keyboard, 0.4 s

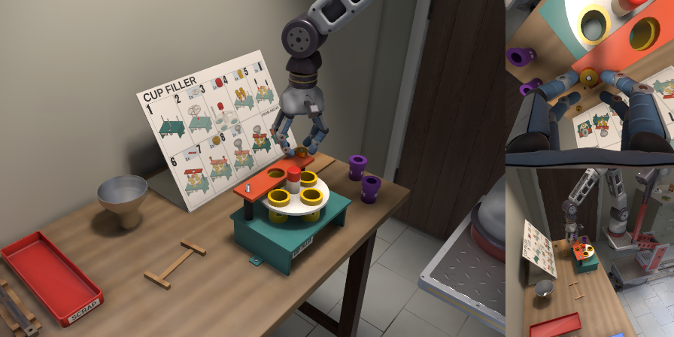R 101 495 851, 0 100 0, -98 0 -22, 31, tips 18 -24 147, 18 24 146, -18 23 146, -18 -23 147. Base. Camera 657, 0 55 84, 100 1 0

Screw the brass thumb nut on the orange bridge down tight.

> a7 f1 s5 q25
